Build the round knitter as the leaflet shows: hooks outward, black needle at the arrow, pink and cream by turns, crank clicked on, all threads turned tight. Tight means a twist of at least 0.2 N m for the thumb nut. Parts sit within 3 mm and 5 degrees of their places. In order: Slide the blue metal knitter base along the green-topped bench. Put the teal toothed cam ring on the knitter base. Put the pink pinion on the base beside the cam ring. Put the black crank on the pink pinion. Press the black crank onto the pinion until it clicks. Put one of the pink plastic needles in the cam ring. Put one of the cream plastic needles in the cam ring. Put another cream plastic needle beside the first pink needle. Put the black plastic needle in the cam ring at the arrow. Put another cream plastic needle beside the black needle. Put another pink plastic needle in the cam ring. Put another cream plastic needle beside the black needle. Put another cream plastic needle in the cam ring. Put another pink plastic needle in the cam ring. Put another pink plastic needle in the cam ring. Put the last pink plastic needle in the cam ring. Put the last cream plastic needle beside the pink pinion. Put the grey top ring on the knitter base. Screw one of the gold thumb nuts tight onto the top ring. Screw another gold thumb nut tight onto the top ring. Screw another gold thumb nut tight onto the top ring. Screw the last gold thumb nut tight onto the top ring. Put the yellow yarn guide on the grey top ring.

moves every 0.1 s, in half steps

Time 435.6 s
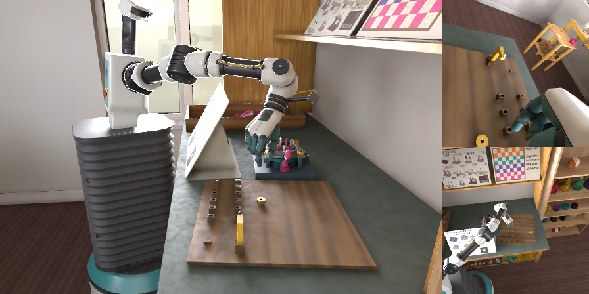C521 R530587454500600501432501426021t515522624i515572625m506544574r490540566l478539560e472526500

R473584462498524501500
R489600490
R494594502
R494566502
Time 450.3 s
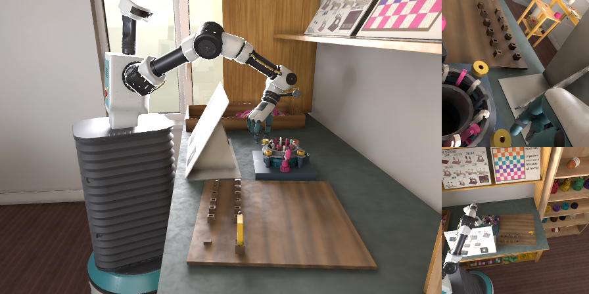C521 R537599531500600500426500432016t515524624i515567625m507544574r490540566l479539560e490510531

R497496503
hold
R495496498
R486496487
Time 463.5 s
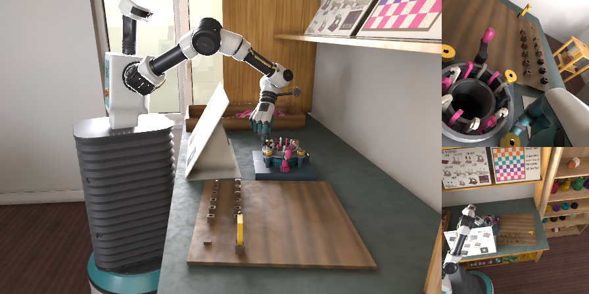C521 R540599529500600500457500410010t514529624i515564626m506545563r490542556l478542551e489507531

R496496502500536500500
R496496502500538500500
R496494502500538500500t505519494r500501500
R496494502500532500500
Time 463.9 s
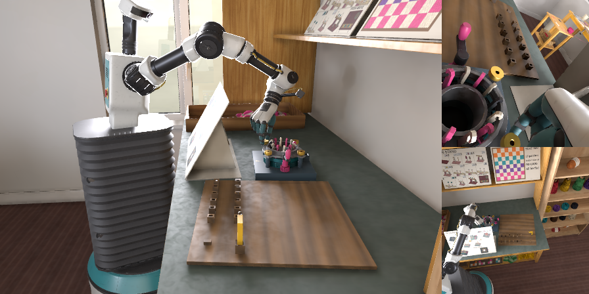C521 R540599529500600500436500423009t512529624i515563626m506545562r490542556l478542551e491510533

R496496502500522500500
R496496502500500500500t507519494
hold
hold
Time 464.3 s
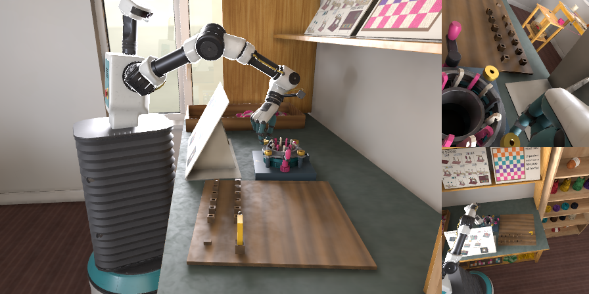C521 R540599529500600499430499429010t512529624i515563626m506545562r490543556l478542551e492511533

hold
hold
R498496501500502500500
R498496501499510498500t508530488i506471487m500500501l500500501
R498496501501518497500t510542479i509460477
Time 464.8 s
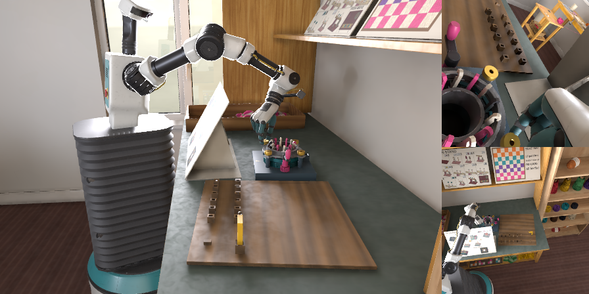C521 R540599529500600499427499431009t513530624i515563625m506545563r490543556l478542551e492511533

R498496501501524497500
R498494501502524499500i509460477
R496494502500526500500t511542478l501500500
R496494502500524500500t512542478m500500499
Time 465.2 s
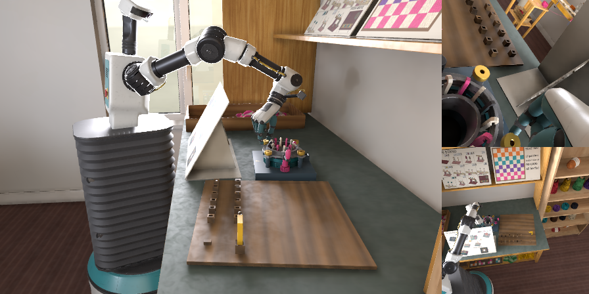C521 R540599529500600500417500444008t511530624i516563625m506545563r490543556l478542551e493513532

R496496502500516500500
hold
hold
R496494502500510500500t514542478
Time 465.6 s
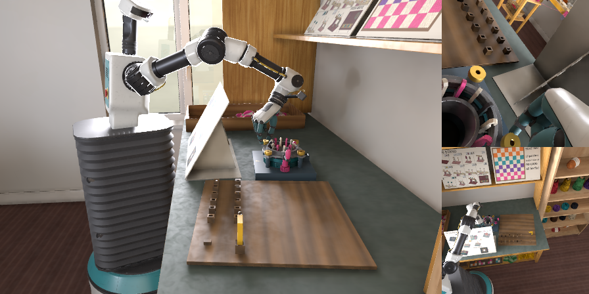C521 R540599529500600500415500448008t511530624i516563625m506545562r490543556l478542551e493514532

R496494502500520500500
R498496501500526500500
R498496501502526499500
R498494501501518497500
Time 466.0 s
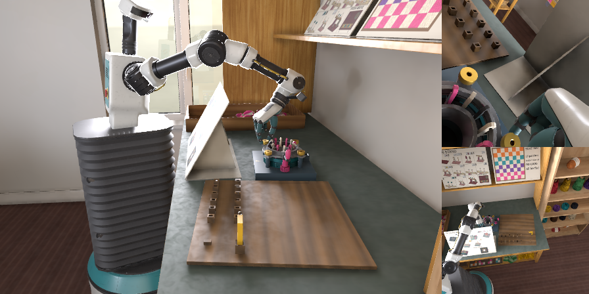C521 R540599529500600500408500462008t511530624i516563625m506545562r490543556l478542551e494516532

Rt515541478i508461478
hold
R496496502500502500500
hold
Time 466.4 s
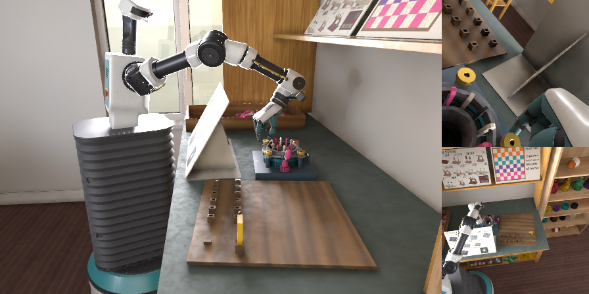C521 R540599529500600500407500463008t511530624i516563625m506545562r490543556l478542551e494516531

R498494501500504500500
R498494501500510500500
R498494501500512500500t515541478
hold
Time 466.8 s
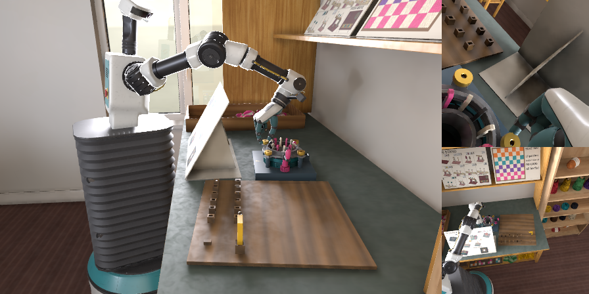C521 R540599529500600500405500468008t511530624i516563625m506545562r490543556l478542551e494517531

hold
R496496502499508498500t516541478i508461479
R496496502499514498500
hold
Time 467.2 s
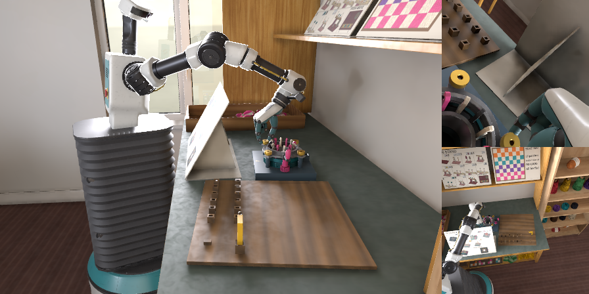C521 R540599529500600499404500472008t512530624i516563625m506545562r490543556l478542551e494518531

hold
R497494499
Rt516541478
hold
Rt510523492i503479492
Rt499500500i500499500
Rt500498500i500502500
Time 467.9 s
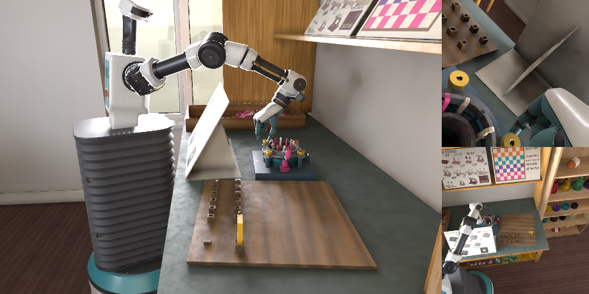C521 R540599529500600500404500473011t511529624i516564626m506545562r490543556l478542551e494518531

Rt500496500i500504500
Rt502492500i500508500m500499503r500499502l500499501
Rt503493500i499508500m500499506r500500504l500500503
Rt502496500i499503500m500500507r500499504l500499504
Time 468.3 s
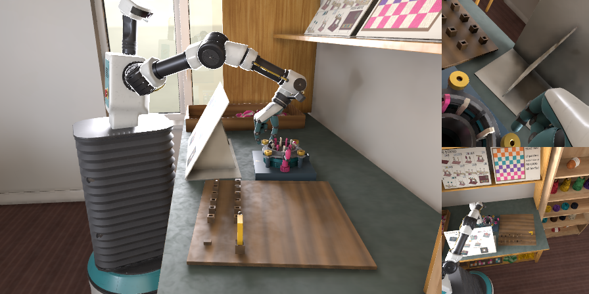C521 R540599529500600500404500474022t514521624i515573626m506544566r490542559l478541553e494518531

Rt502500500m500500506r500499503l500499503
Rm500500506r500499502l501497504
Rm500500502r500498504l501498503
Rt500501500i500499500m500500502l501499503
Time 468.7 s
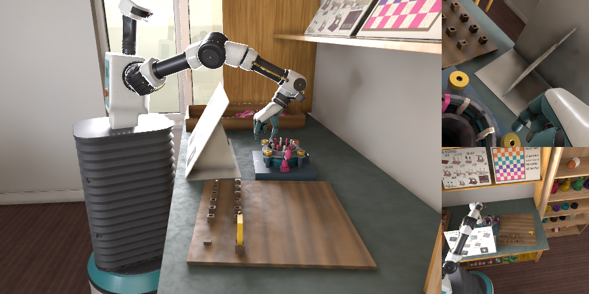C521 R540599529500600500404500474020t515522624i515572626m506544572r490540563l479539558e494518531

Rm500500502r500499503
Rm500500502r500500502l500500501
R496494502t500504500i500495500l500500501
R496480502t501505500i501493499
R496460502t502519495i503480494m500500498r500501498l500501499
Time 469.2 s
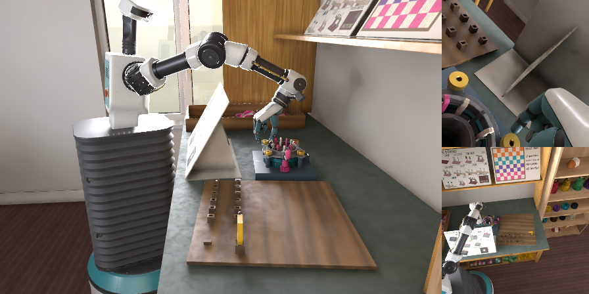C521 R540598529500600500404500474017t515524624i515569626m506544574r490540566l479539559e494517531

R496436502t500504499i500494498m500500501r499500500l500501500
R496426502t501513496i501487496m500500498r500500498l500500498
R496444502t499491503i498510504m500500501r500500502l500500501
R496472502i499510503m500500501
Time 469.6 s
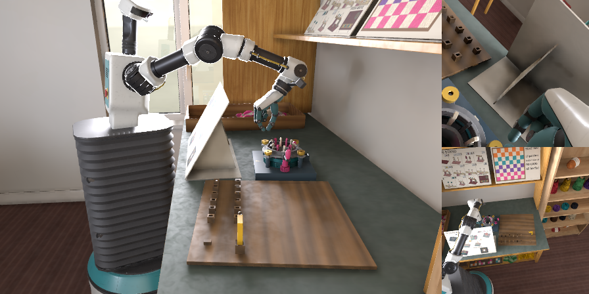C521 R540587529501600500404501474000t516537621i517555622m506544573r490540564l478539558e491512530

hold
hold
Rt500499500
hold
hold
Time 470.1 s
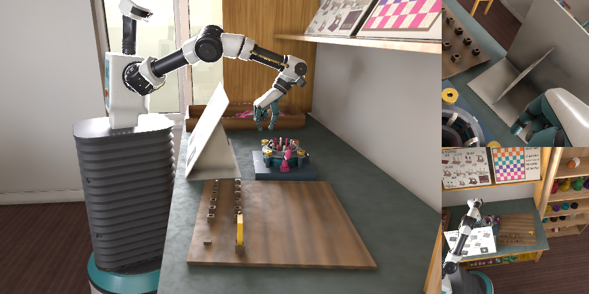C521 R540586529500600500404500474013t515527624i515567625m506544574r490541566l478539560e491512530

hold
hold
B500499499
B499495497
B498489495
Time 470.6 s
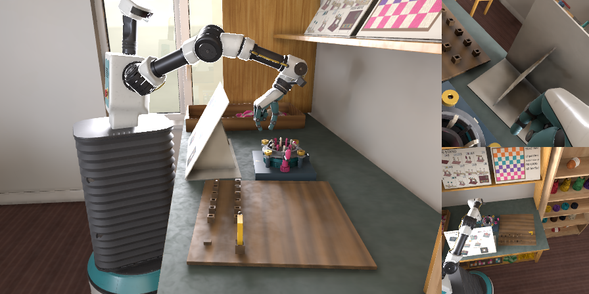C521 R540586528500600499403500474013t515527624i515567625m506544574r490541566l478539560e491512529

R497498497 B497483492
B496478488
B495472485
B494467483
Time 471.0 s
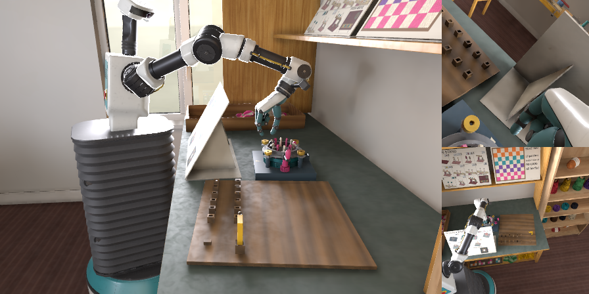C521 R540586513500600499403500478013t515527624i515567625m506544574r490541566l478539560e491513517

B493463480
B492460478
B491455476
B491452475
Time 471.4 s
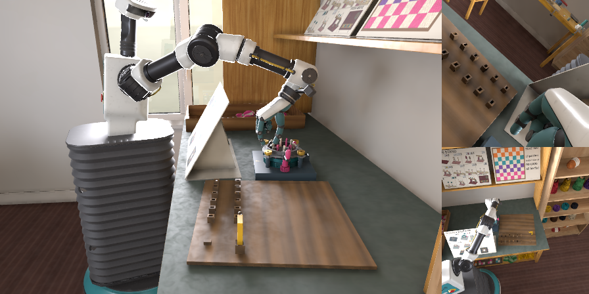C521 R538586487500600499401500484013t515527624i515567625m506544574r490541566l478539560e489513495

B490450473
B490449473
B489448472
B489447472
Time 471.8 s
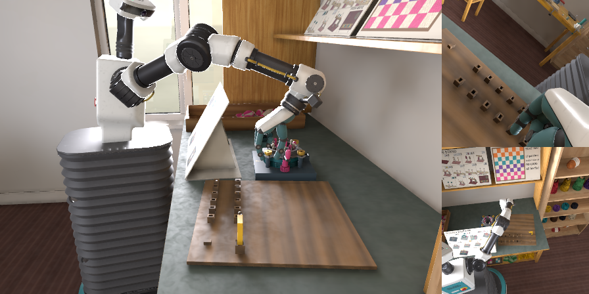C521 R533586454500600499400500492013t515527624i515567625m506544574r490541566l478539560e485512467

B490448472
B490449473
B490449473
B490452475
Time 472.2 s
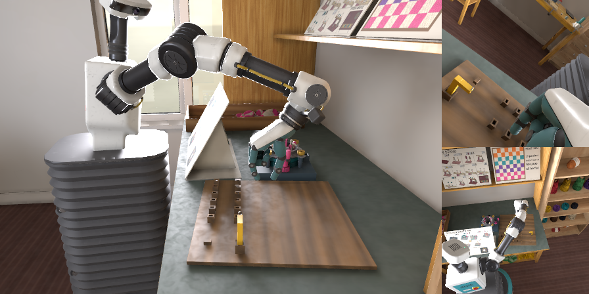C521 R526586423500600500400500499013t515527624i515567625m506544574r490541566l478539560e479512440

B491455476
B492459478
B493463480
B494467482
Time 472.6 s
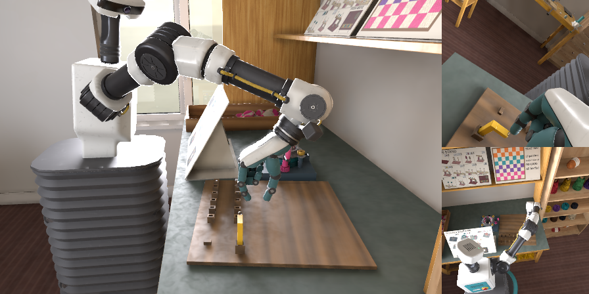C521 R518586399500600500400500505013t515527624i515567625m506544574r490541566l478539560e472512418

B495472485
B496477488
B497483491
B498489494
